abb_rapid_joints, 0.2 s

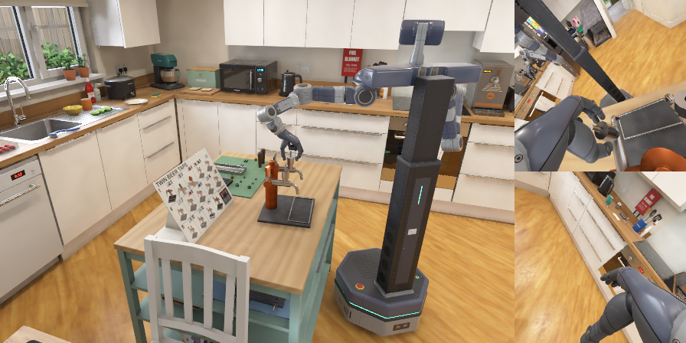R joints 95 24 -44 122 46 -105 -24, 331 -404 255, 0 0 -100, 100 0 0, 96, tips 15 -12 123, 21 106 124, 4 106 125, -13 107 122, -28 104 102. L joints 64 87 97 61 -118 -107 130, 3 595 247, 0 0 -100, 21 98 0, 42, tips 15 -18 125, 24 -74 125, 6 -75 126, -10 -40 66, -22 -39 60. Torso joints 689. Base. Camera -1458 1060 877, 89 -18 -42, -21 -98 0
T_ROB_R: MoveAbsJ [95.2,24.2,-43.9,122.3,45.9,-105.0,-23.7], vmax, fine, tool0;
T_ROB_R: g_MoveTo 96.0;
T_ROB_R: Set_thumb [15.0,-12.0,123.1];
T_ROB_R: Set_index [21.1,105.6,124.2];
T_ROB_R: Set_middle [4.0,106.3,125.3];
T_ROB_R: Set_ring [-12.5,106.7,121.6];
T_ROB_R: Set_little [-28.1,104.4,102.2];
T_ROB_L: MoveAbsJ [64.2,86.6,96.7,60.7,-118.2,-107.5,130.1], vmax, fine, tool0;
T_ROB_L: g_MoveTo 41.5;
T_ROB_L: Set_thumb [15.0,-18.3,124.7];
T_ROB_L: Set_index [24.1,-74.5,125.1];
T_ROB_L: Set_middle [6.0,-75.2,125.7];
T_ROB_L: Set_ring [-10.2,-40.0,65.9];
T_ROB_L: Set_little [-21.6,-39.0,59.7];
Set_torso [688.5];
Set_base [0.0,0.0,0.0];

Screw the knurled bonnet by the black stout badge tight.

T_ROB_L: MoveAbsJ [64.2,86.7,96.7,60.8,-118.1,-107.4,129.9], vmax, fine, tool0;
T_ROB_L: g_MoveTo 37.7;
T_ROB_L: Set_thumb [15.0,-22.3,124.7];
T_ROB_L: Set_index [24.1,-72.5,125.6];
T_ROB_L: Set_middle [6.0,-71.2,125.7];
T_ROB_L: Set_ring [-10.3,-40.0,65.9];
T_ROB_L: Set_little [-20.9,-39.2,59.1];
Set_base [0.1,-0.1,0.0];
